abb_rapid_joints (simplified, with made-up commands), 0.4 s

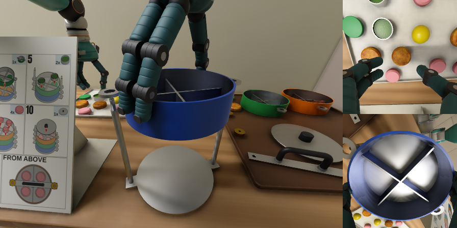R joints 106 23 -76 94 96 -83 -77, 369 107 196, 3 7 -100, -99 16 -1, 126, tips 0 -82 140, 12 83 141, -12 83 140. L joints 90 72 -104 58 -65 68 -76, 531 509 94, 1 0 -100, 26 -96 0, 56, tips 0 37 145, 12 -36 147, -12 -36 147. Torso joints 481. Base. Head 24 30. Camera 191 37 260, 79 35 -50, 41 -91 0
T_ROB_R: MoveAbsJ [106.0,22.5,-76.2,94.1,96.2,-82.7,-77.2], v10, fine, tool0;
T_ROB_R: g_MoveTo 126.1;
T_ROB_R: Set_thumb [0.0,-82.4,140.5];
T_ROB_R: Set_index [11.5,83.2,140.6];
T_ROB_R: Set_middle [-11.5,83.3,140.4];
T_ROB_L: MoveAbsJ [89.7,72.1,-104.4,58.4,-64.5,67.9,-76.0], v10, fine, tool0;
T_ROB_L: g_MoveTo 55.6;
T_ROB_L: Set_thumb [0.0,36.8,145.2];
T_ROB_L: Set_index [11.5,-35.8,146.7];
T_ROB_L: Set_middle [-11.5,-35.8,146.7];
Set_torso [480.8];
Set_base [0.0,0.0,0.0];
Set_head [24.2,30.1];

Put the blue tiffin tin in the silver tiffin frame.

T_ROB_R: MoveAbsJ [105.5,22.4,-76.5,94.1,95.7,-82.4,-77.2], v20, fine, tool0;
T_ROB_R: Set_thumb [0.0,-57.2,148.7];
T_ROB_R: Set_index [11.5,63.5,148.5];
T_ROB_R: Set_middle [-11.5,61.6,148.3];
T_ROB_L: g_MoveTo 55.9;
T_ROB_L: Set_thumb [0.0,37.1,145.6];
T_ROB_L: Set_index [11.5,-36.2,146.8];
T_ROB_L: Set_middle [-11.5,-36.2,146.8];
Set_base [-0.1,0.1,0.0];
Set_head [24.1,30.0];
